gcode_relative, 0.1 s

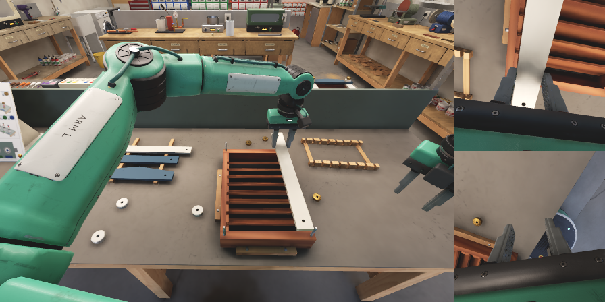R 453 -363 178, 1 -1 -100, -71 -71 0, 45. L 645 -83 137, 0 -2 -100, -16 99 -2, 37. Base. Head 10 42. Camera 138 12 542, 73 13 -67, 17 -99 0

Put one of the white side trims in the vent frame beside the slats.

T2 G91 G1 X0.9 Y-11.0 Z-2.0 A0.0 B0.0 C0.0 S27.1
